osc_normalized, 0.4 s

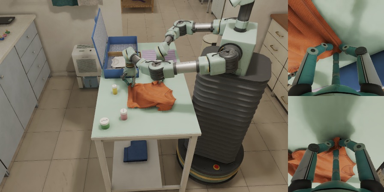R 455 82 860, 0 0 -100, -100 9 0, 16, tips 0 -14 147, 15 9 147, -15 9 147. L 625 190 859, 0 0 -100, 94 34 0, 19, tips 0 18 146, 15 -9 147, -14 -8 147. Base. Camera 55 1318 1855, 29 -69 -66, -92 -38 -1

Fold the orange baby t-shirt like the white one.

[0.000, 0.000, 0.000, 0.000, 0.000, 0.000, 1.00, 0.000, 0.044, 0.002, -0.030, -0.015, 0.001, 0.032, -0.020, 0.002, 0.000, 0.000, 0.000, 0.000, 0.000, 0.000, 0.94, 0.000, -0.032, 0.003, -0.030, 0.022, 0.001, 0.035, 0.022, 0.001, 0.000, 0.000, 0.000]
